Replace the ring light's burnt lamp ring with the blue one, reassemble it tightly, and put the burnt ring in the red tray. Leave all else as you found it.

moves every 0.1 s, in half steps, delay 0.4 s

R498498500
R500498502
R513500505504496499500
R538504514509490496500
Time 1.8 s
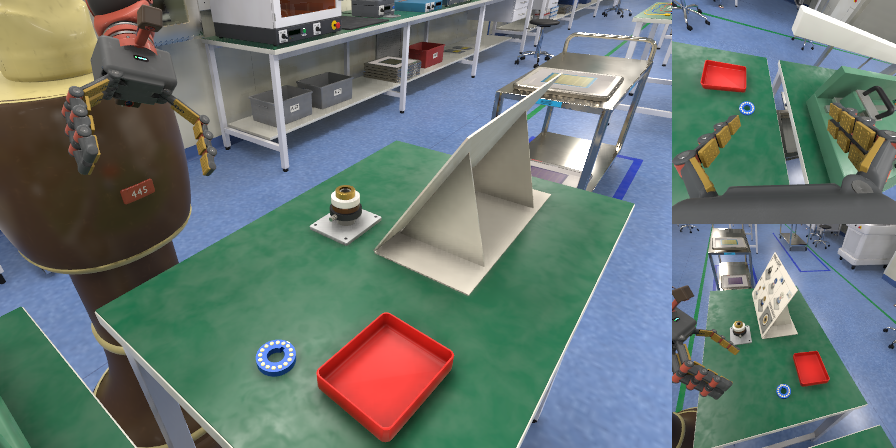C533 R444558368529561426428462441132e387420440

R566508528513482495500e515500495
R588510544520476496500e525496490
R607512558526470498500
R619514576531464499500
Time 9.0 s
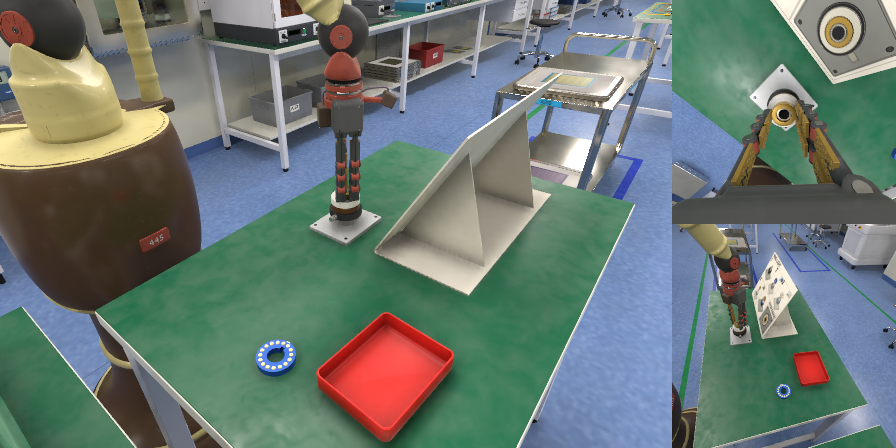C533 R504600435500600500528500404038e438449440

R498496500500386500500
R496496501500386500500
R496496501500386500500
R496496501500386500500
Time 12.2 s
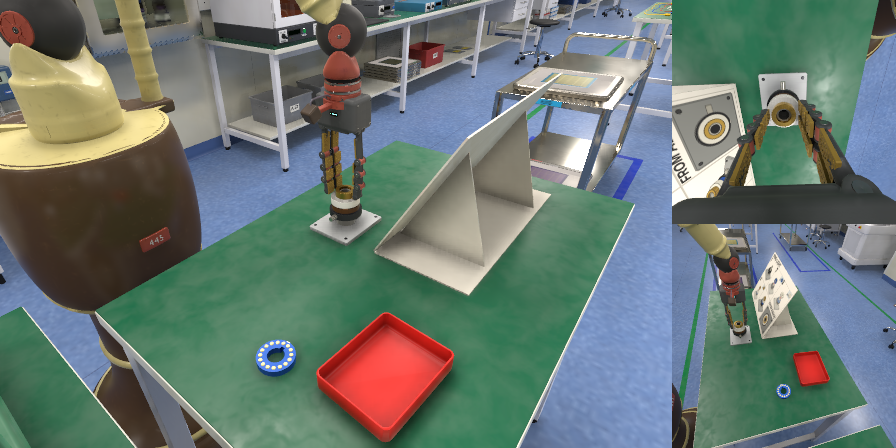C533 R504600434501600500447500585047e438449440

R498498498500614500500
R498498498500614500500
R496496501500614500500
R496496501500614500500
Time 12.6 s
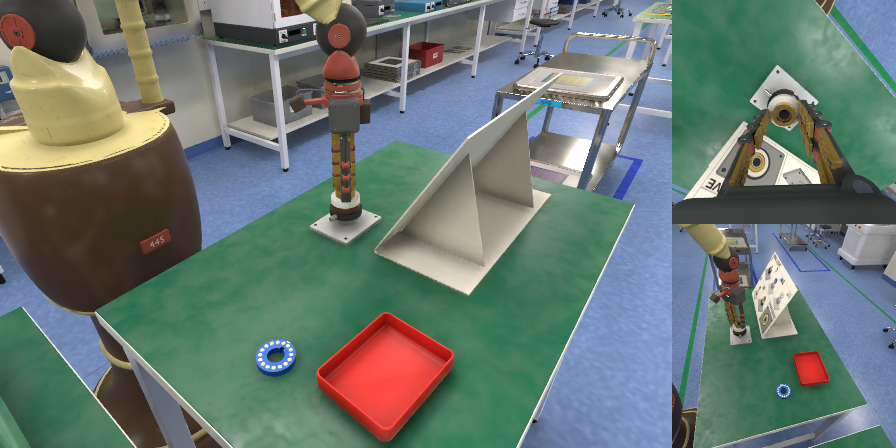C533 R504600435501600500517500599047e437449441

R496496501500612500500
R498496500500612500500
R498496500500614500500
R498496498500614500500
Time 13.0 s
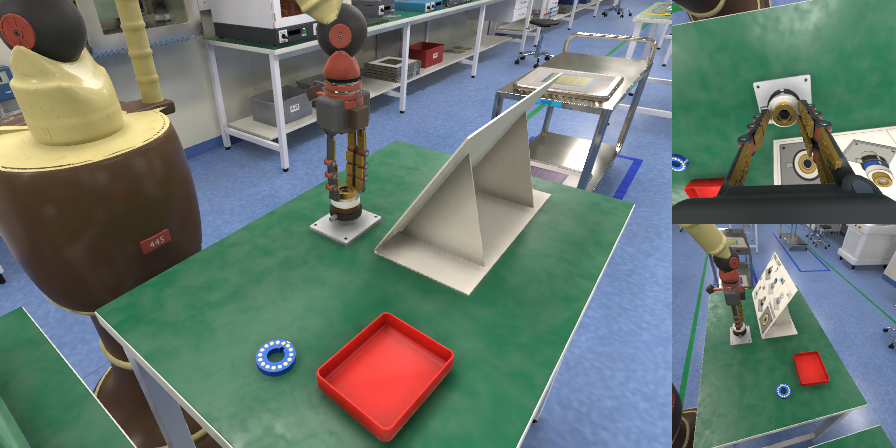C533 R503600435501600500585500553047e438449441

R498496498500614500500
R498498500500614500500
R496498501500612500500
R496496501500612498500
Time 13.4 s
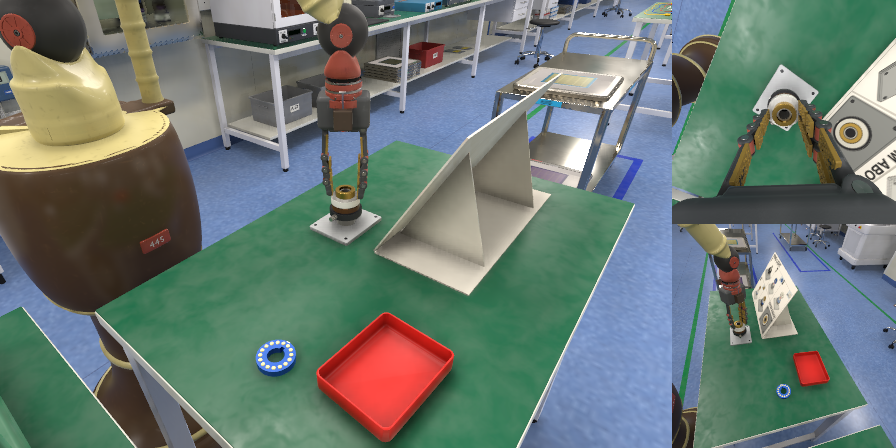C533 R504600435500600500596500473047e438449441

R498496498500606498500
R498496498500568500500
hold
R498498500
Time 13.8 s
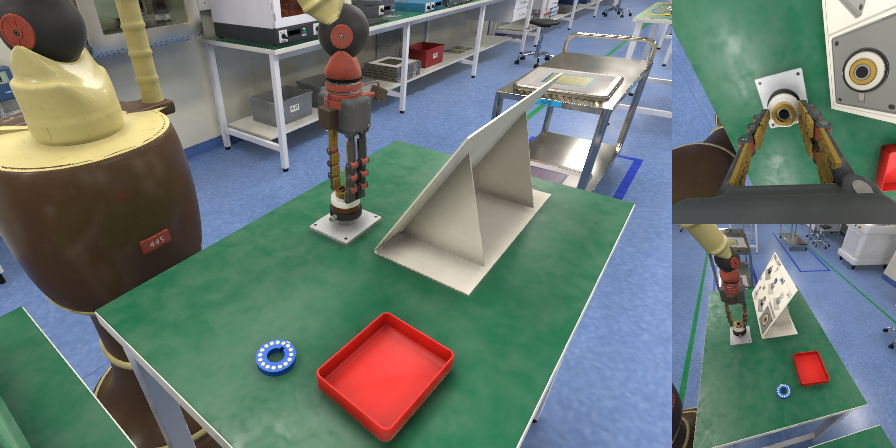C533 R504600435501600500536500407047e438449440

R496498501500500500480
hold
hold
hold
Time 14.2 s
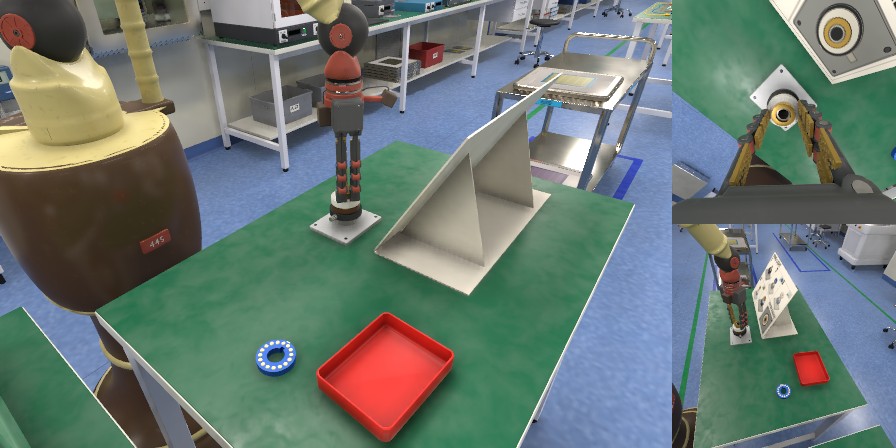C533 R504600435500600501516500401047e438449440

hold
hold
hold
hold
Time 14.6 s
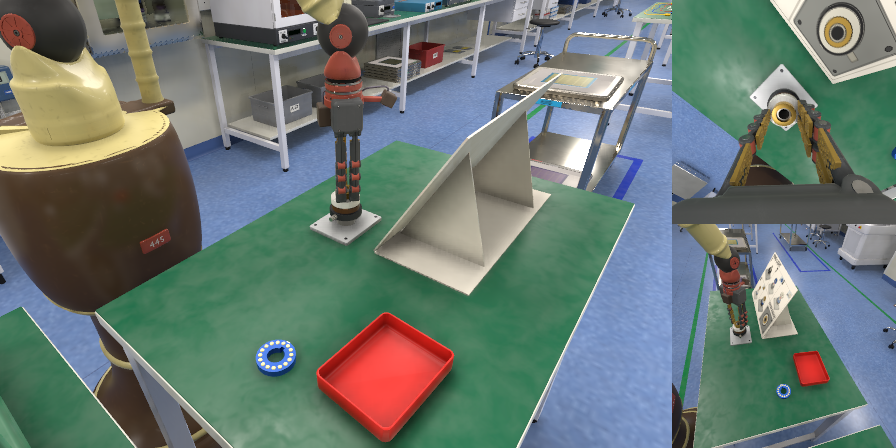C533 R504600435500600501516501401039e438449440

hold
hold
R498496498500454500500
R498496498500406500500
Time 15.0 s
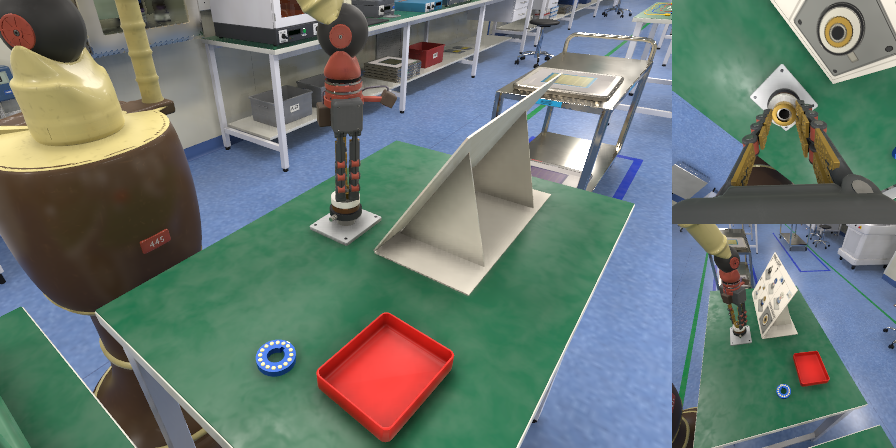C533 R503600435500600501516501401038e438449440

R498496498500386498500
R498496498500386498500
R498496500500388500500
R498496500500386500500
R498496500500386500500
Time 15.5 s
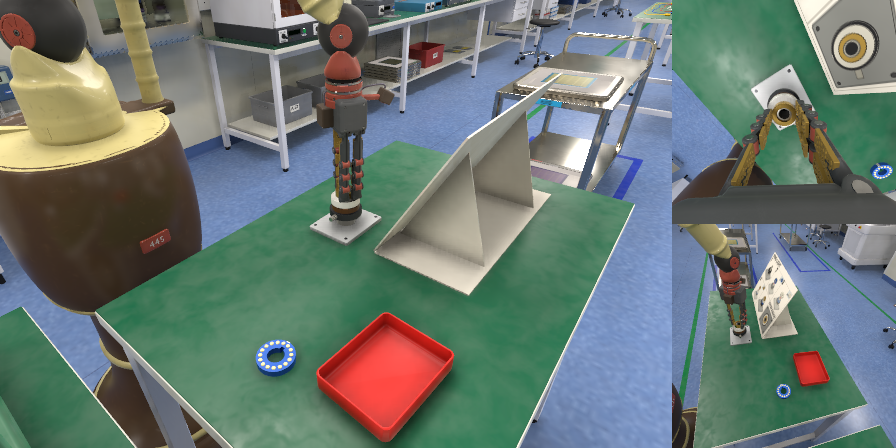C533 R503600435500600500556500417038e438449440

R498496500500386500500
R496496501500386500500
R496496501502386500500
R496496501502386500500
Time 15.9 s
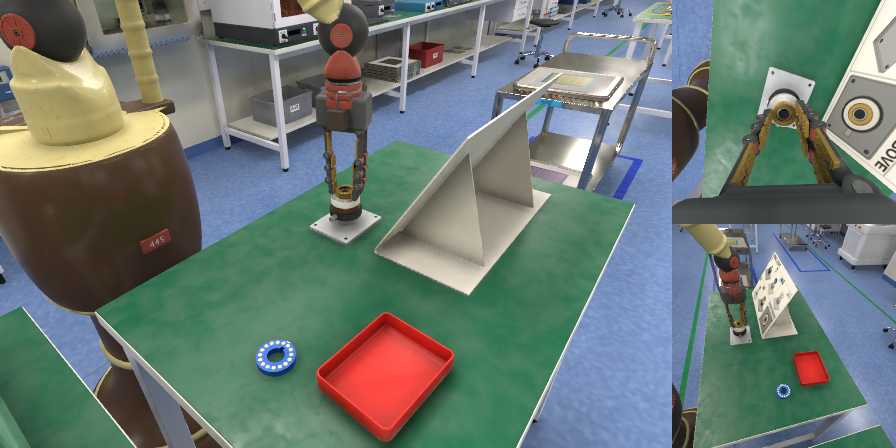C533 R504600434500600500599500486038e438449441

R496496501500386500500
R496496501500386500500
R496496501500388500500
R496496499500388500500
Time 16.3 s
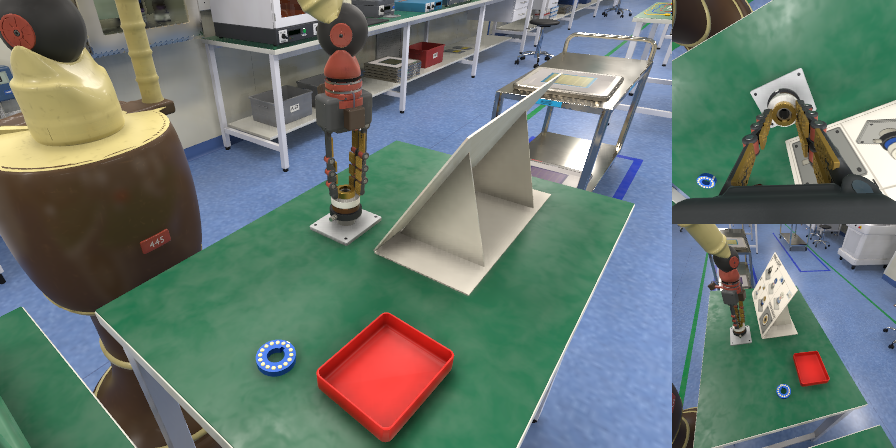C533 R504600434501600500570500572038e438449441

R496496499500386500500
R496496499500386502500
R496496499500386502500
R496496499500386500500
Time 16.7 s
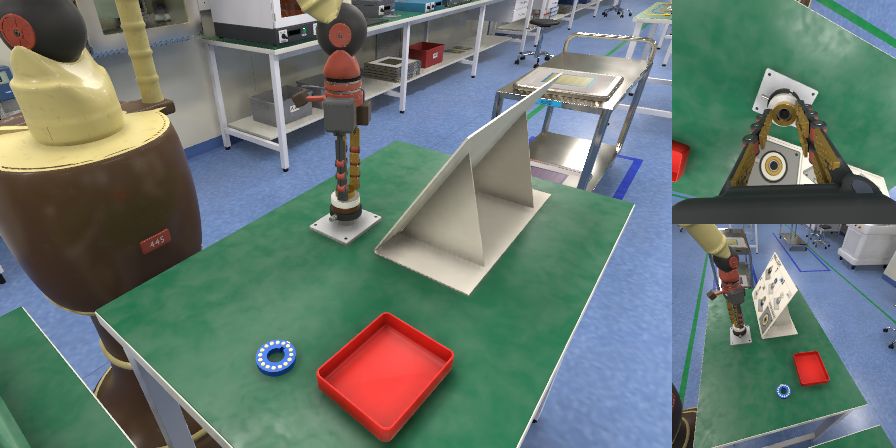C533 R504600435502600500504500600038e438448441

R496496499500388500500
R496496499500388500500
R496496499500394500514
R496496499500432500509
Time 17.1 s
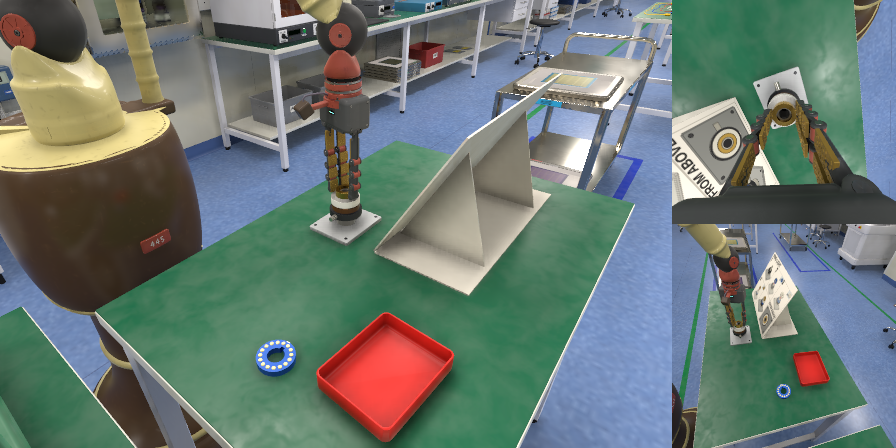C533 R504600435501600500428501570038e438448440

hold
R496496499498496500500
hold
hold
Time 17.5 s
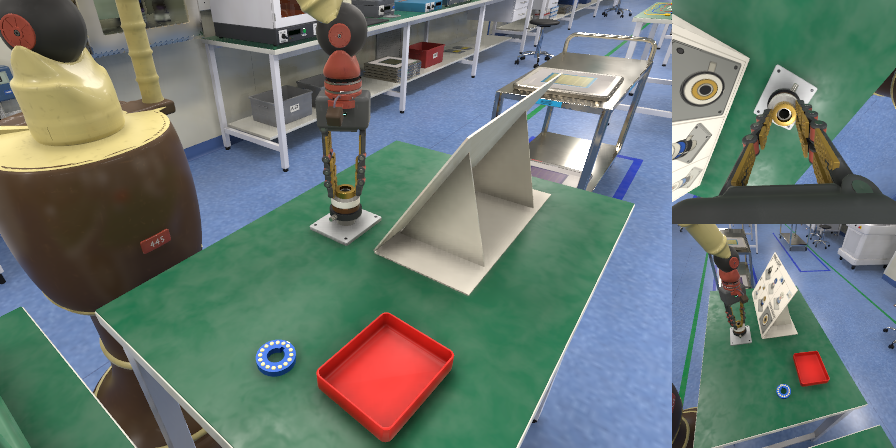C533 R504600435501600501400501500038e438448440

R498498498500508500500
R498498498500548500500
R498496500500590500500
R498496500500610498500
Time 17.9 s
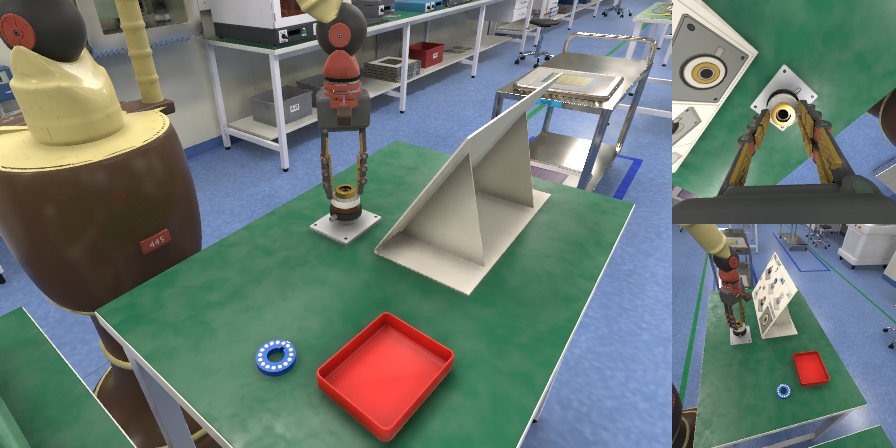C533 R503599435501600500400501495047e438448441

R498496500500612498500
R498496498500614500500
R498496498500614500500
R498498498500614500500
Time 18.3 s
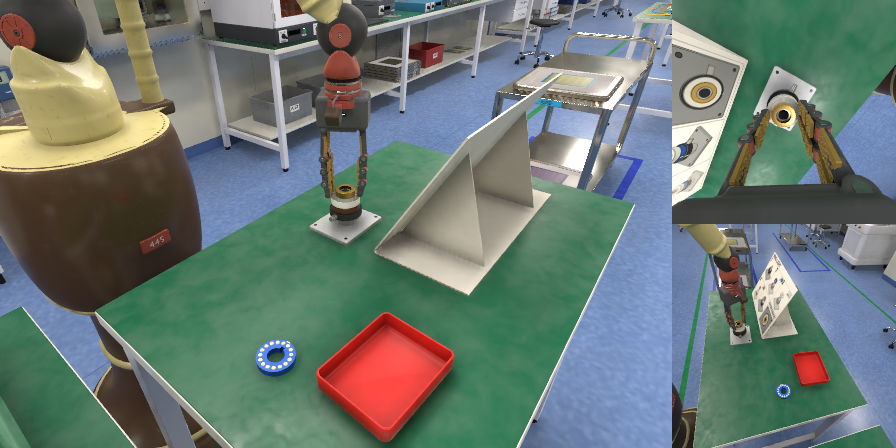C533 R504600435501600500412501547047e438448441

R496496501500612500500
R496496501500612500500
R498496500500614500500
R498496498500614500500
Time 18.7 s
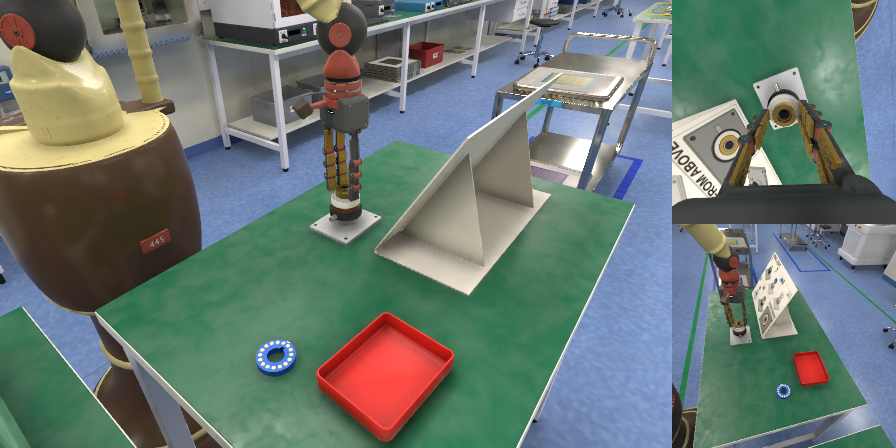C533 R504600434501600500466501594047e438448441

R498496498500614500500
R496496501500614498500
R496496501500614498500
R496496501500612500500
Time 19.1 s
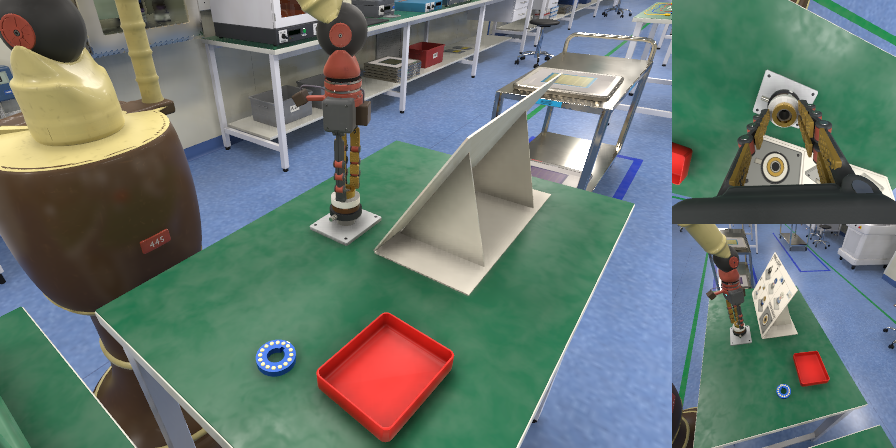C533 R504600435500600500556500583047e438448441

R498498498500612500500
R498498498500614500500
R498496500500614500500
R498496500500614500500
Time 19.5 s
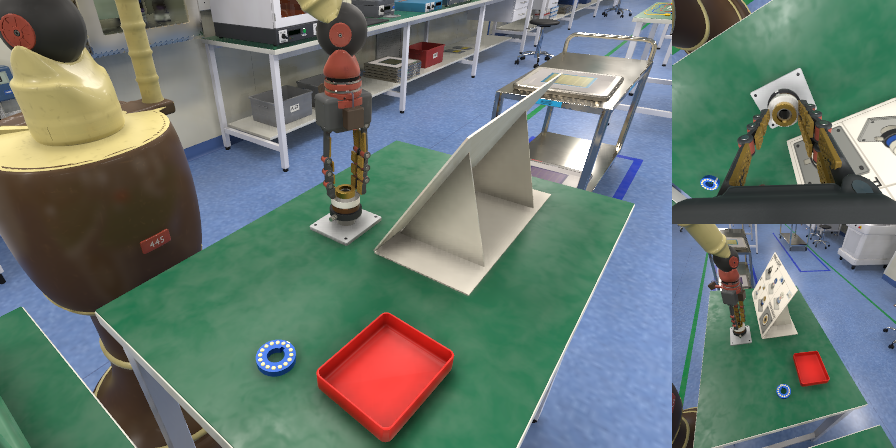C533 R503599435501600500599499514047e438448441

R498496500500614500500
R498496500500612498500
R498496500500604498500
R496496499500568500500
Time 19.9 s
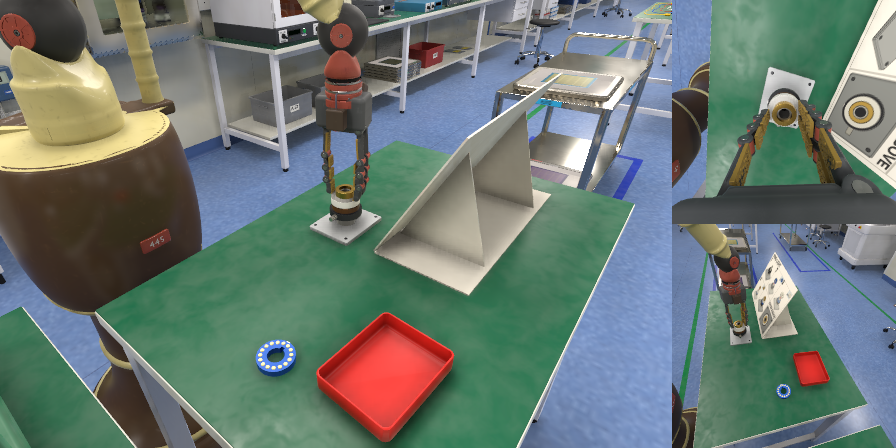C533 R504600435500600500583500445047e438448440

hold
hold
R498498500500500500480
hold
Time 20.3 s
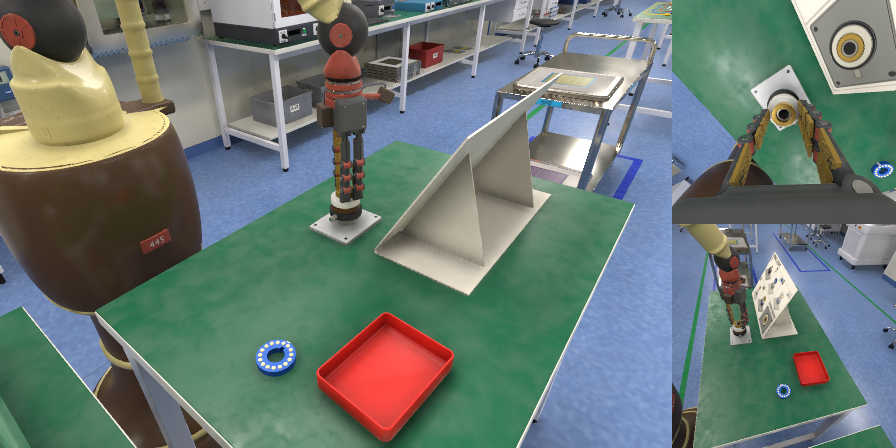C533 R504600435501600500521500402047e438448440

hold
hold
hold
hold
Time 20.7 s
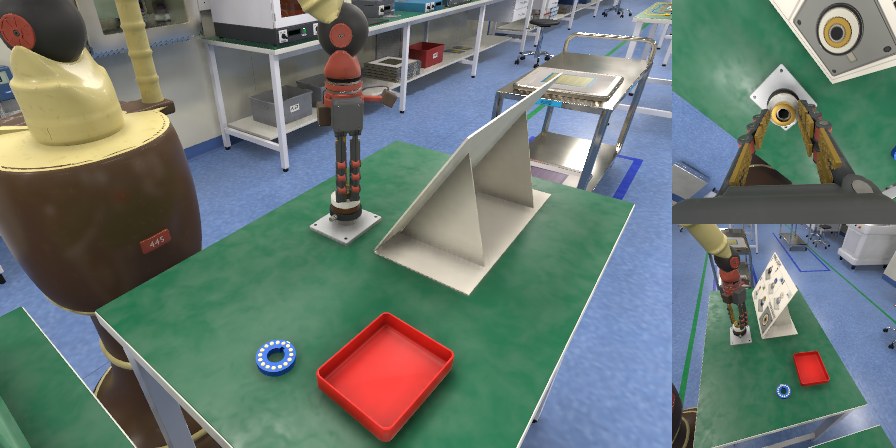C533 R504600435500600500515500401047e438448440

hold
hold
hold
hold
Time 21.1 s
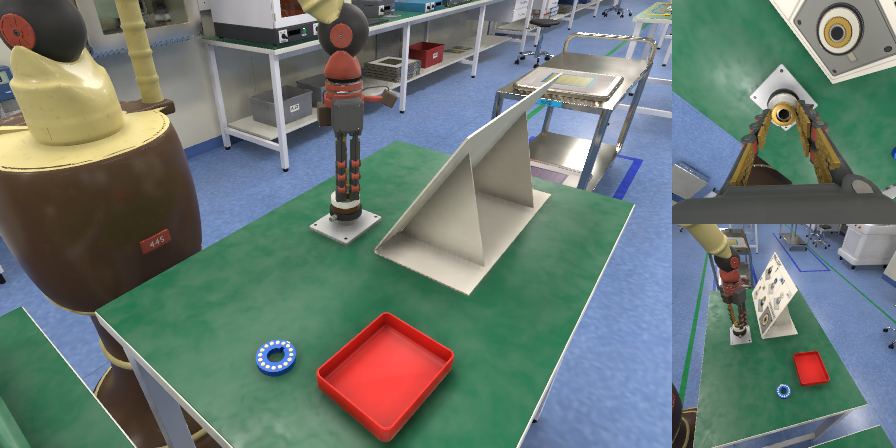C533 R504600435500600500516500401039e438448440

R498496498500452498500
R498496498500406498500
R498496498500386500500
R498496498500386500500
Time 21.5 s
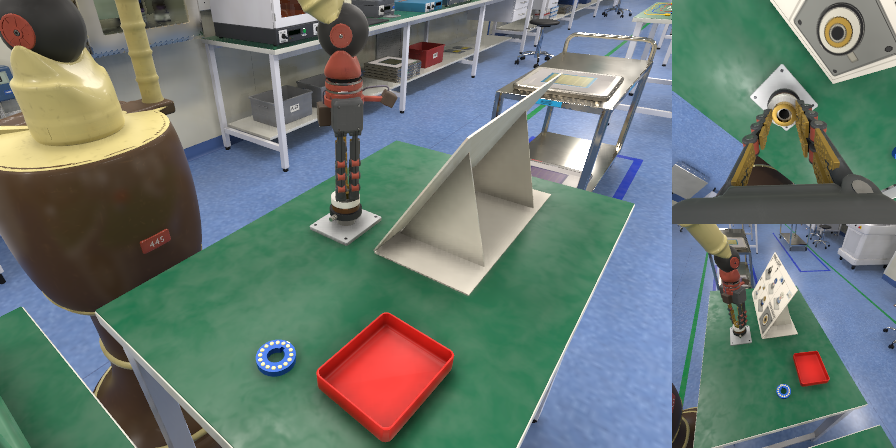C533 R504600435500600501516501401038e438448440

R498496498500386500500
R498496498500386500500
R498496498500386500500
R498496500500386500500
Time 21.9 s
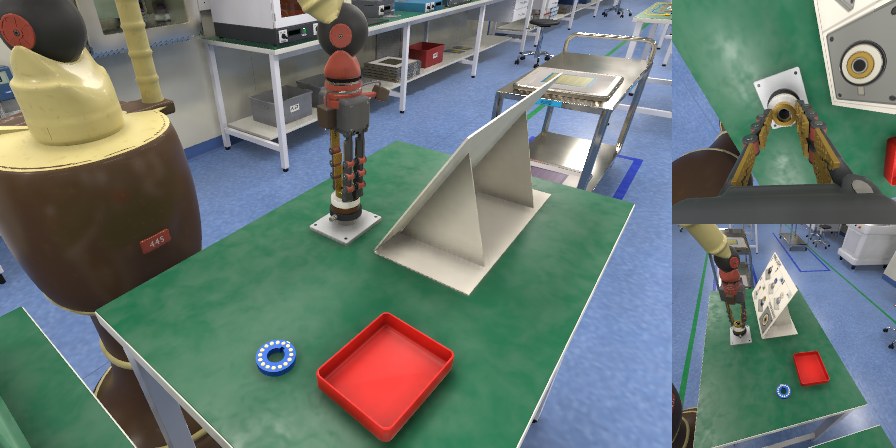C533 R504600435500600500579500438038e438448440

R498496500500384500500
R496496501500384500500
R496496501500386500500
R496496501500386500500
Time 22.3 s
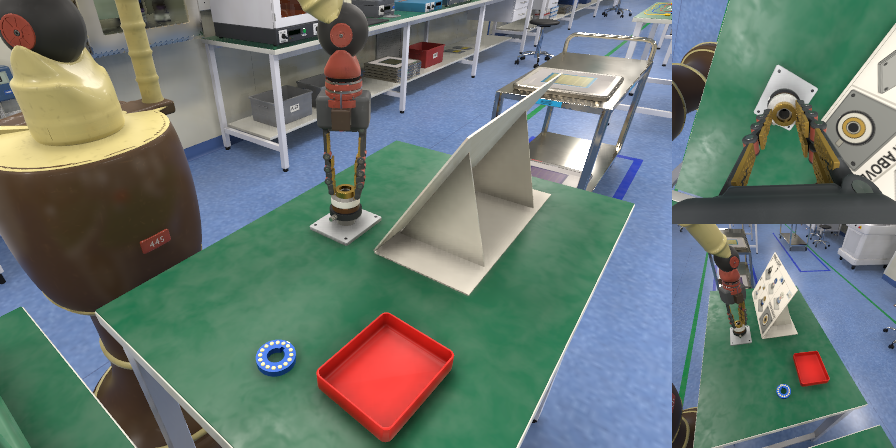C533 R504600435500600500600500506038e438448441

R496496501500386500500
R496496501500386500500
R496496499500388502500
R496496499500388502500
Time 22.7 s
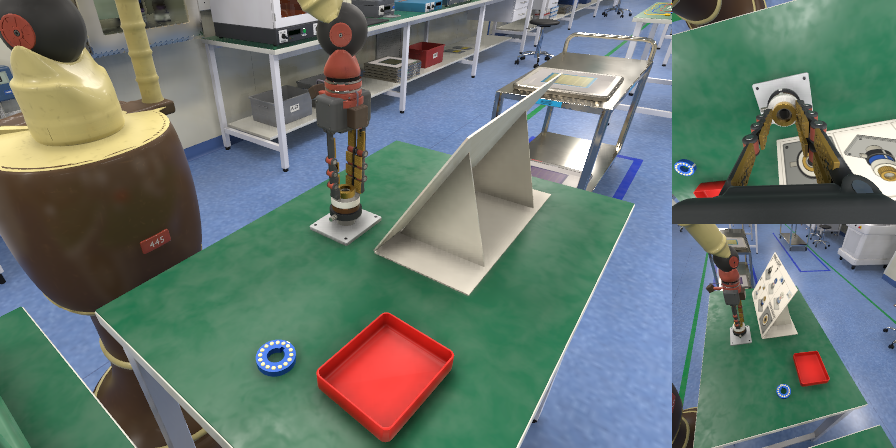C533 R504600434501600499562500579038e438448441

R496496499500386500500
R496496499500386500500
R496496499500386500500
R496496499500386500500
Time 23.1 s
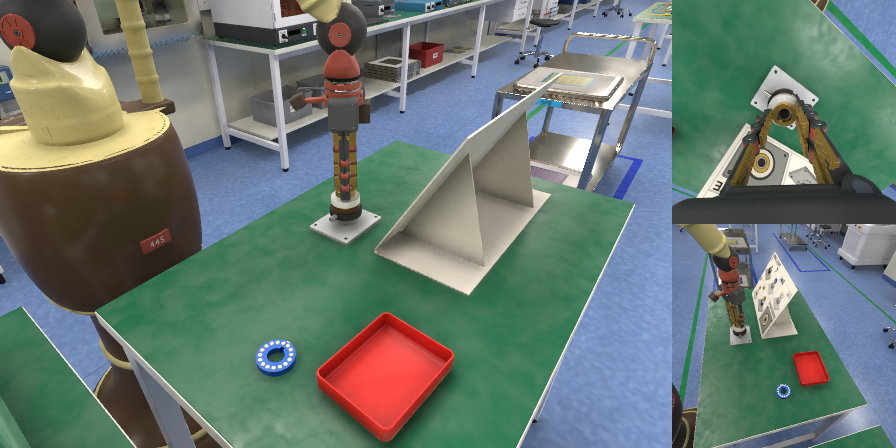C533 R504599435501600500484501599038e438448441

R496496499500386500500
R496496499500394500514
R496496499500434500509
R496496499498476500500
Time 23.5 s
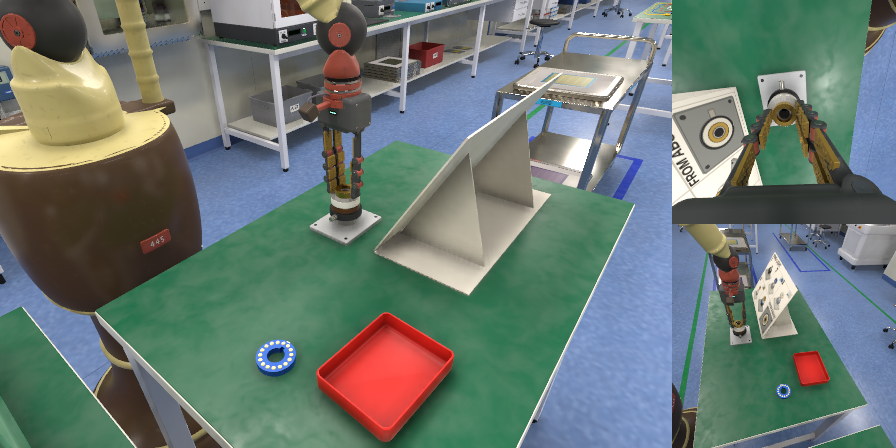C533 R504599435502600500410501544038e438448440

hold
R498496500500500500500
hold
hold
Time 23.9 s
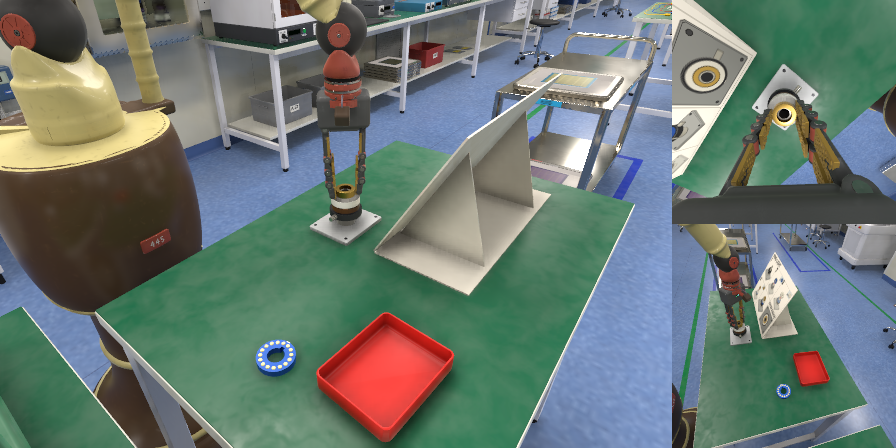C533 R504599435501600501400501496041e438448440

hold
R498496498500508500500
R498496498500546500500
R498496498500588500500
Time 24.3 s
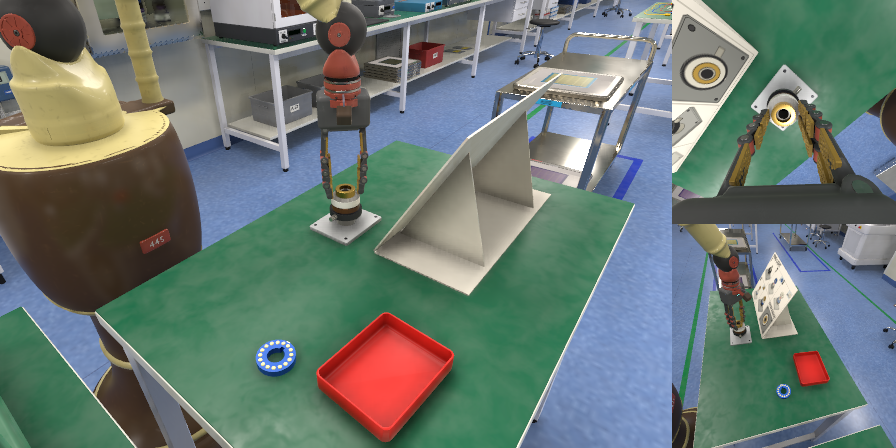C533 R504599435501600500400501495047e438448440

R496496501500610500500
R496496501500614500500
R498496500500614500500
R498496498500614500500
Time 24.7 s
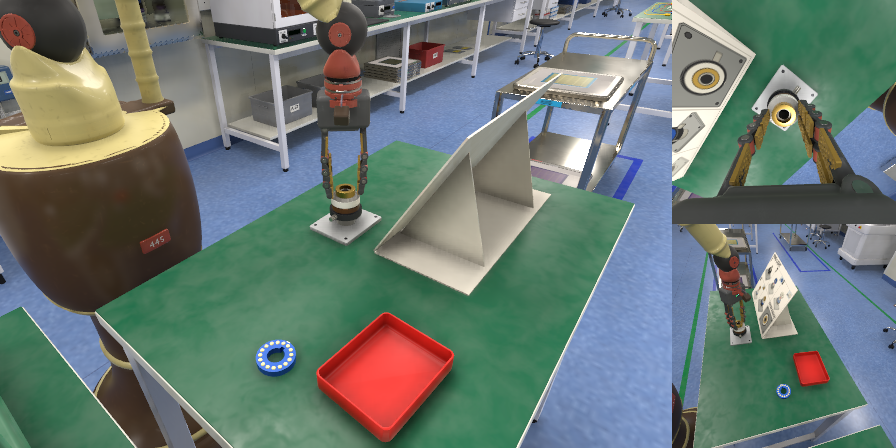C533 R504599434501600500402501518047e438448440

R498496498500614500500
R498496500500612500500
R498496500500612500500
R496498501500614500500
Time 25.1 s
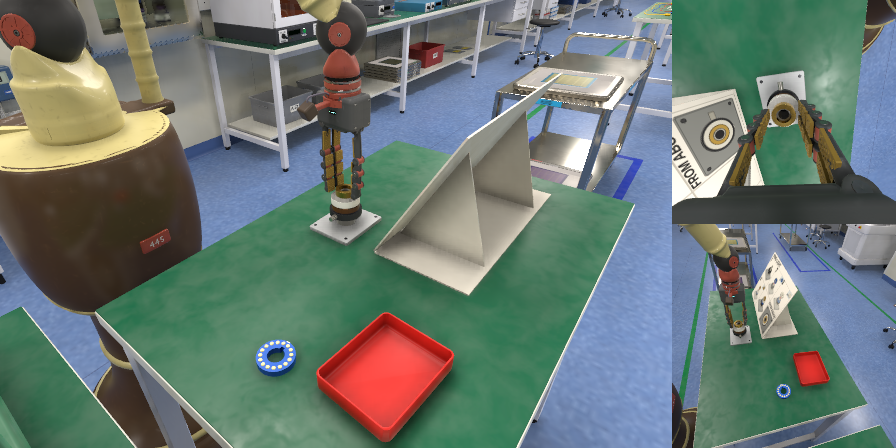C533 R504599435501600500456500590047e438448440

R496498499500614500500
R498496498500614500500
R498496500500614500500
R498496500500612500500
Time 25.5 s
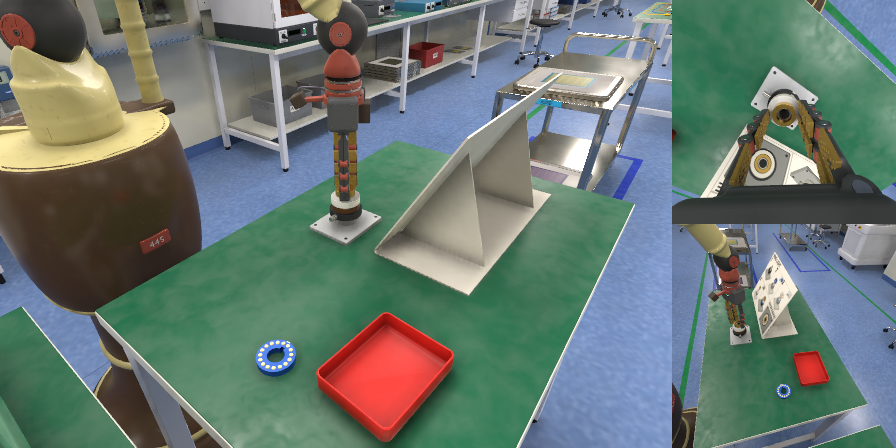C533 R504599435501600500537500593047e438448440

R496496501500612500500
R498496498500614500500
R496496499500614500500
R498496500500614500500
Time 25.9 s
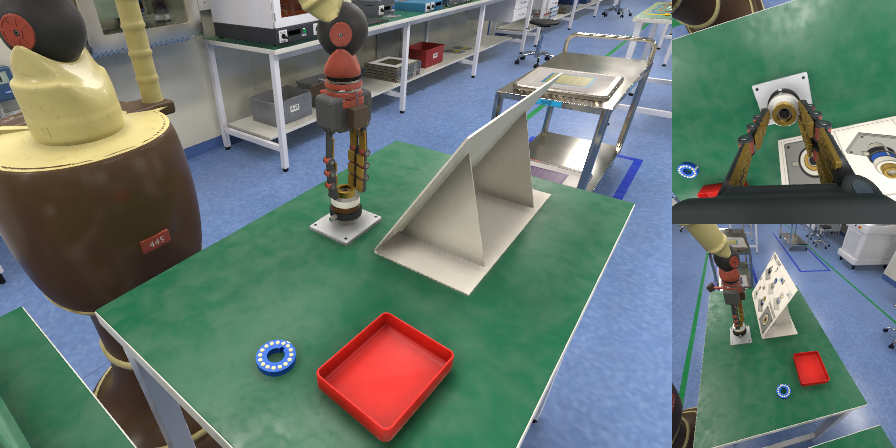C533 R504599435500600500594500535047e439448440

R498496500498614500500
R498496500498612500500
R496498501500612500500
R496498501500606498500
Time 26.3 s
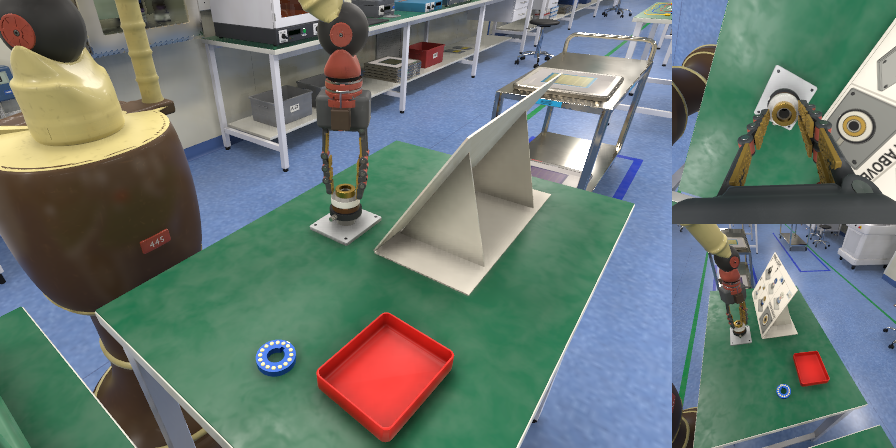C533 R503599434500600500593500463047e439448440

R496496499500568498500
hold
R498496500500504500500
R500498500500500500480
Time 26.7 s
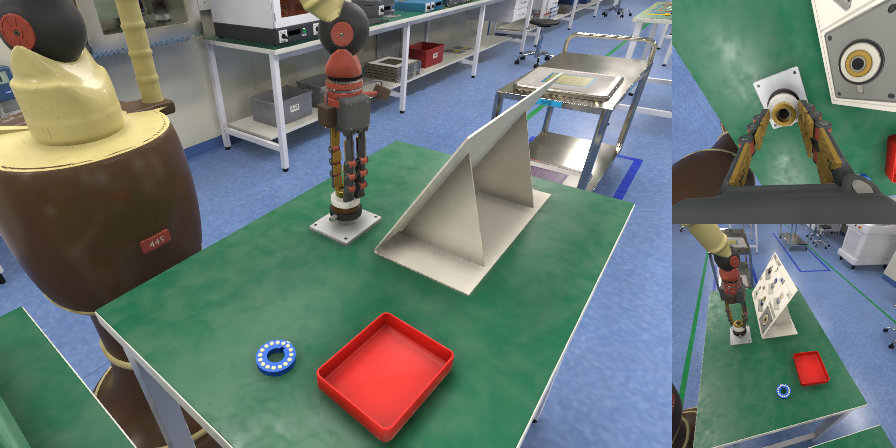C533 R504599435500600500535500406047e439448440

hold
R498496498
hold
hold
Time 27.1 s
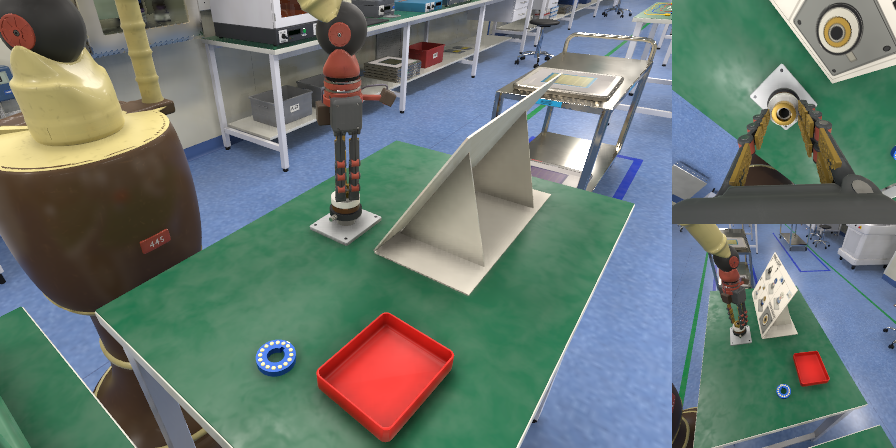C533 R503599435500600500515500401047e439448440

hold
hold
hold
hold
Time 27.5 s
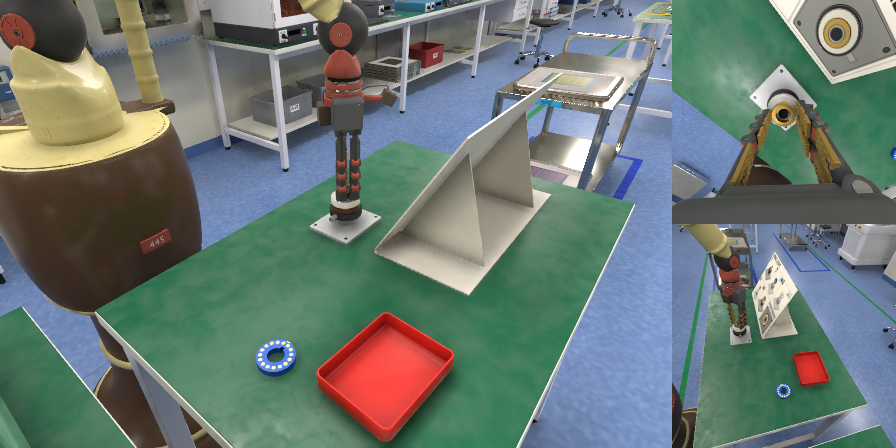C533 R504599435501600500516500401038e439448440

hold
R496496499500454500500
R496496499500408500500
R496496499500388500500
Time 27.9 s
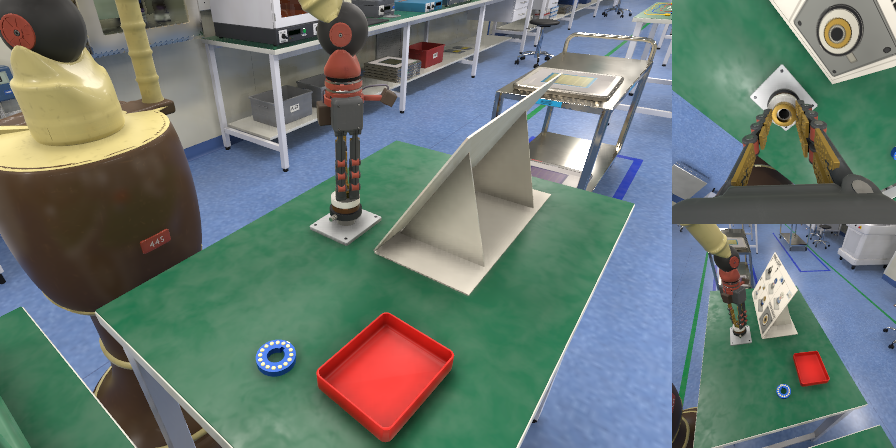C533 R504599435501600500516500401038e439448440

R496496499500388500500
R496496499500388500500
R496496499500386500500
R496496499500386500500
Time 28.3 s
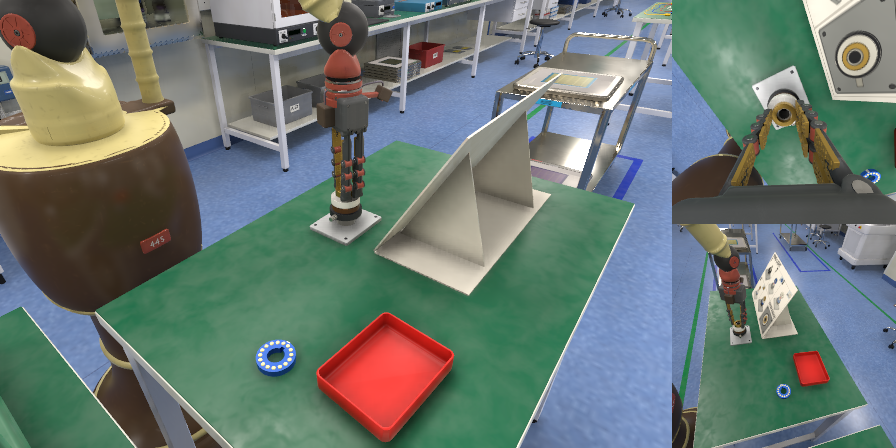C533 R504599435501600500571500429038e439448440

R496496499500386500500
R496496499500388500500
R496496499500388500500
R496496499500386500500
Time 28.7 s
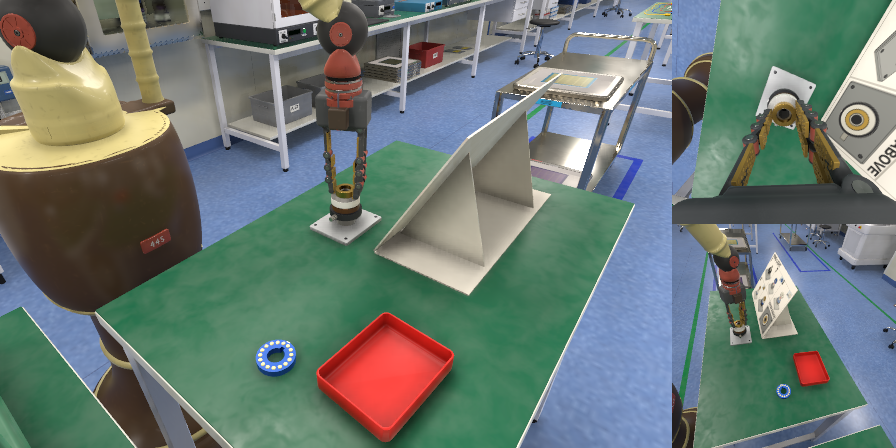C533 R504599435501600500600499504038e438448440

R496496499500386500500
R496496499500386500500
R496496499500386500500
R496496499500386500500
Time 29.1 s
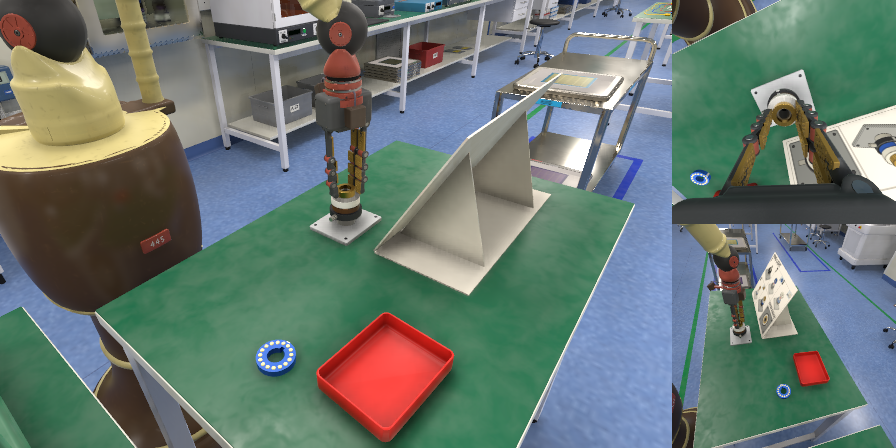C533 R504599435501600500565500576038e438447440

R496496499500388500500
R496496499500388500500
R496496499500386500500
R496496499500386500500
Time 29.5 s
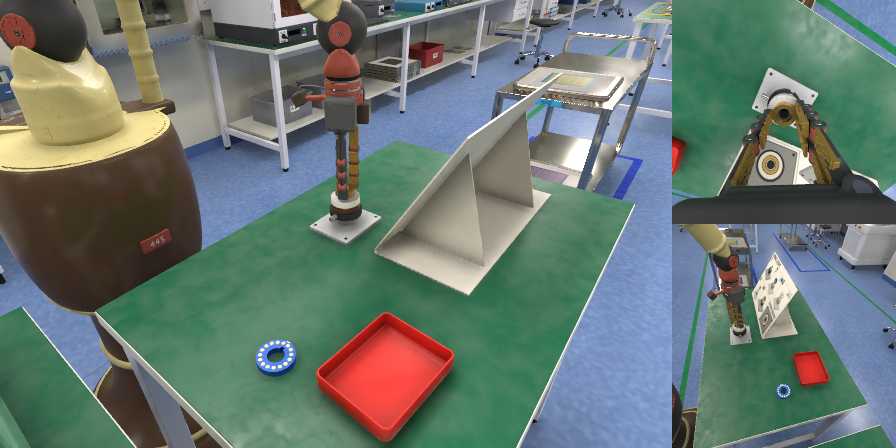C533 R504599435501600500489500599038e438447440

R496496499500388500500
R496496499500388500500
R496496499500386500500
R496496499500386500500
